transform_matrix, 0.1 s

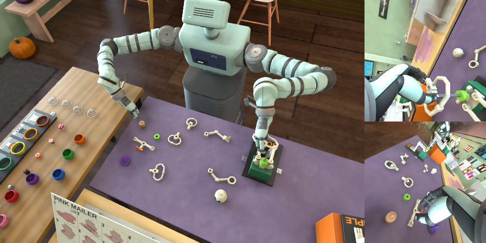R 547 -218 150, 0 0 -100, 34 94 0, 21, tips 13 23 105, 18 57 106, 4 56 105. L 545 374 263, 4 38 -92, -100 -1 -4, 40, tips 13 -18 106, 19 -69 106, 3 -71 105. Base. Camera 1064 336 1098, -49 -28 -82, -41 91 -7
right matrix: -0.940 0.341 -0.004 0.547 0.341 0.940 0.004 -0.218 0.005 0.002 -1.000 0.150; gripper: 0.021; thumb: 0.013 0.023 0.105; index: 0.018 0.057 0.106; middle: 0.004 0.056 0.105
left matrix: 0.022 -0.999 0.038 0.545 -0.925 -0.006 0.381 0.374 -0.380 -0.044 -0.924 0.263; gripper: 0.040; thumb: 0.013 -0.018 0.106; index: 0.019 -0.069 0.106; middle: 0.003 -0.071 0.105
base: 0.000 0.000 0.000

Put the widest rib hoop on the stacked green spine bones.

right matrix: -0.940 0.341 -0.004 0.547 0.341 0.940 0.005 -0.218 0.006 0.003 -1.000 0.150; gripper: 0.022; index: 0.017 0.057 0.105
left matrix: 0.082 -0.996 0.016 0.550 -0.918 -0.069 0.391 0.395 -0.388 -0.047 -0.920 0.253; gripper: 0.025; thumb: 0.015 -0.026 0.104; index: 0.018 -0.062 0.105; middle: 0.004 -0.071 0.105
